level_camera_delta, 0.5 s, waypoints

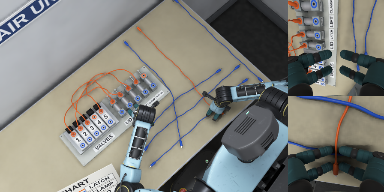R 274 1711 514, -2 100 1, 56 0 83, 10, tips 19 -14 109, 19 13 109, -19 13 108, -19 -14 108. L -90 1560 436, -16 97 21, 65 26 -71, 13, tips 19 14 109, 19 -15 109, -19 -15 109, -19 15 109. Base. Camera 1703, -4 94 33, 100 4 0

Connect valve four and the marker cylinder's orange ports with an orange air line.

R502503500500500500490t500510500i500491500m500501501r500499501 L501500501500500500500t500500500i500500500m500499501r500500500 B500500500
